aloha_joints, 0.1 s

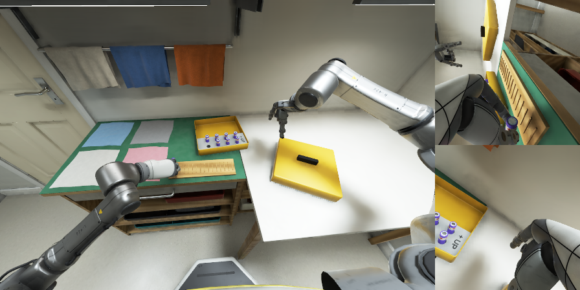R joints 53 70 -36 109 -118 79 -134, 612 -284 177, 0 0 -100, 100 0 0, 74, tips 9 -10 133, 17 112 134, 7 47 80, -11 44 71. L joints 7 41 -29 142 31 -63 -42, 514 165 53, 71 3 -71, -7 100 -3, 4, tips 16 -37 134, 17 -66 135, 7 -49 68, -11 -46 60. Torso joints 663. Base. Head -4 45. Camera 135 -6 563, 70 -5 -71, -6 -100 0
[0.127, 0.716, -0.499, 2.483, 0.540, -1.091, -0.741, 0.04, 0.016, -0.037, 0.134, 0.017, -0.066, 0.135, 0.007, -0.049, 0.068, -0.011, -0.046, 0.060, 0.923, 1.229, -0.627, 1.905, -2.059, 1.383, -2.342, 0.71, 0.009, -0.010, 0.133, 0.017, 0.112, 0.134, 0.007, 0.047, 0.080, -0.011, 0.044, 0.071, 0.663, 0.000, 0.000, 0.000, -0.064, 0.790]

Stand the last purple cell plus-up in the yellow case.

[0.143, 0.652, -0.461, 2.494, 0.524, -1.154, -0.605, 0.00, 0.017, -0.051, 0.129, 0.019, -0.051, 0.130, 0.007, -0.049, 0.068, -0.011, -0.046, 0.060, 0.923, 1.229, -0.627, 1.905, -2.059, 1.383, -2.342, 0.71, 0.009, -0.010, 0.133, 0.017, 0.112, 0.134, 0.006, 0.047, 0.081, -0.011, 0.043, 0.072, 0.663, 0.000, 0.000, 0.000, -0.064, 0.790]
